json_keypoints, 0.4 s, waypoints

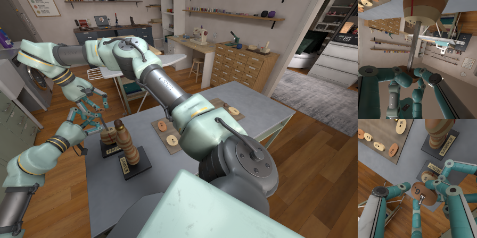R 589 -279 247, -16 -29 -94, 47 82 -33, 39, tips 0 -25 146, 26 12 146, -26 13 147. L 607 -241 220, 38 -91 -14, 64 37 -68, 9, tips 0 0 147, 17 -9 108, -16 -10 108. Base. Head -59 42. Camera 71 -73 596, 38 -63 -67, -85 -52 0
{"right": {"points": [608.2, -244.0, 360.5, 575.1, -303.1, 257.1, 603.2, -254.8, 237.5], "thumb": [0.0, -24.7, 145.5], "index": [26.1, 12.4, 146.4], "middle": [-26.4, 12.6, 146.7]}, "left": {"points": [561.6, -131.3, 236.4, 616.4, -235.6, 209.6, 597.6, -246.5, 229.4], "thumb": [0.0, -0.1, 146.9], "index": [16.6, -9.4, 108.4], "middle": [-16.2, -9.5, 107.9]}, "base": [0.0, 0.0, 0.000], "head": [-1.026, 0.735]}

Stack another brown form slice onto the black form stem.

{"right": {"points": [608.1, -244.3, 360.8, 571.2, -309.9, 260.0, 607.1, -248.4, 235.0], "thumb": [0.0, -38.1, 146.5], "index": [32.2, 18.5, 146.3], "middle": [-32.5, 18.7, 146.7]}, "left": {"points": [561.5, -131.2, 236.4, 616.6, -235.4, 209.3, 597.2, -246.5, 229.7], "thumb": [0.0, -0.9, 146.8], "index": [16.5, -9.8, 108.2], "middle": [-15.9, -9.2, 108.4]}, "base": [-0.1, -0.2, 0.000]}
